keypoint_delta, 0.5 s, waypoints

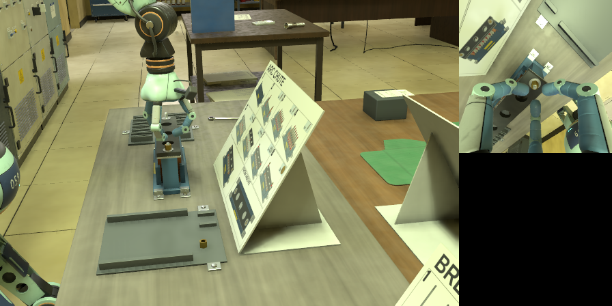R -151 397 1097, 1 100 -1, -95 1 -30, 24, tips 0 -20 132, 17 10 132, -17 10 133. Base. Camera 530, -1 37 93, 100 3 0

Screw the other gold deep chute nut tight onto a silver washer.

R513482462484500529513500475t500500500i500500500m500500500 B500500500
